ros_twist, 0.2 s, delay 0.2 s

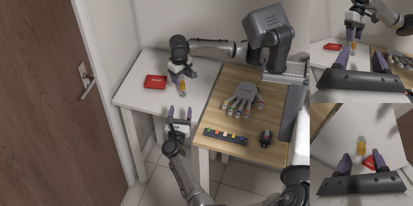R 536 -412 891, 0 0 -100, 52 85 0, 56. L 491 -233 888, 7 -98 21, -100 -7 0, 60. Base. Camera 166 752 2131, 27 -61 -75, -95 -29 -11

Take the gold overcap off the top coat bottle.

right_twist: {linear: {x: -0.008, y: 0.012, z: -0.140}, angular: {x: 0.00, y: 0.00, z: 0.00}}
right_gripper: {position: 0.037}
left_twist: {linear: {x: 0.000, y: 0.000, z: 0.000}, angular: {x: 0.00, y: 0.00, z: 0.00}}
left_gripper: {position: 0.060}
cmd_vel: {linear: {x: 0.000, y: 0.000}, angular: {z: 0.00}}
